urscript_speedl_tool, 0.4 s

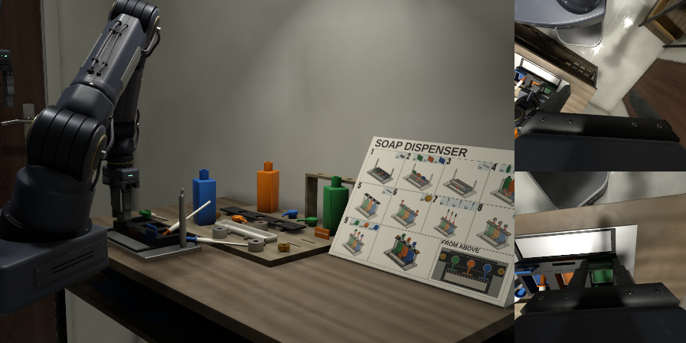R -341 352 1478, 0 100 -1, -64 0 77, 45. L -642 68 1445, 0 100 0, -93 0 37, 110. Base. Camera 1192, 0 16 99, 100 0 0

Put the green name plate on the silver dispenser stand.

speedl(in_tool([-0.001, 0.000, 0.010, 0.00, 0.00, 0.00]), a=5) # right
rq_move(127) # right
speedl(in_tool([0.000, 0.000, 0.000, 0.00, 0.00, 0.00]), a=5) # left
rq_move(0) # left
set_base([0.000, 0.000, 0.000])
